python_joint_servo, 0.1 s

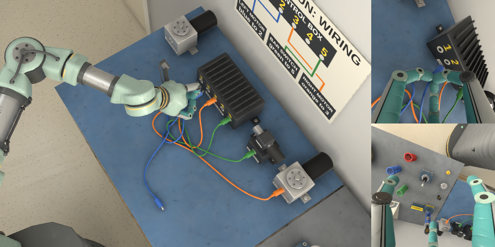R joints 128 46 -94 90 -122 148 79, 449 -285 283, 0 0 -100, 0 100 0, 142, tips 0 -82 147, 71 41 147, -71 41 147. L joints 98 55 -104 102 -145 72 48, 641 346 40, 65 10 -76, 75 12 65, 1, tips 0 7 130, 9 -3 133, -9 -3 134. Torso joints 209. Base. Camera 403 -162 1256, 14 34 -93, 92 -39 0
right.servo_j([2.229, 0.800, -1.636, 1.573, -2.137, 2.577, 1.380])
right.gripper.move(0.142)
right.move_thumb(0.000, -0.082, 0.147)
right.move_index(0.071, 0.041, 0.147)
right.move_middle(-0.071, 0.041, 0.147)
left.servo_j([1.712, 0.959, -1.819, 1.779, -2.530, 1.257, 0.834])
left.gripper.move(0.001)
left.move_thumb(0.000, 0.007, 0.130)
left.move_index(0.009, -0.003, 0.133)
left.move_middle(-0.009, -0.003, 0.134)
torso.move(0.209)
base.move(0.000, 0.000, 0.000)

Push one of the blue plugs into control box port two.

left.servo_j([1.712, 0.953, -1.819, 1.772, -2.528, 1.257, 0.832])
left.gripper.move(0.000)
left.move_thumb(0.000, 0.002, 0.127)
left.move_index(-0.004, 0.003, 0.124)
left.move_middle(0.005, 0.003, 0.123)
